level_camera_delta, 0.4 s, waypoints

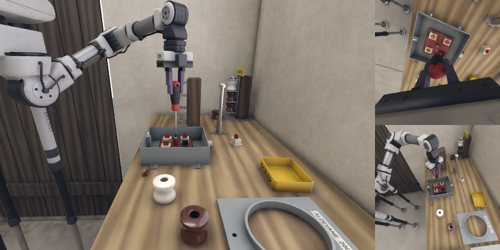R -40 96 634, -1 100 -1, 81 1 59, 31. Base. Camera 330, 0 33 94, 100 -1 0

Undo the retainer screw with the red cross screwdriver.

R500493500500557500491 B500500500
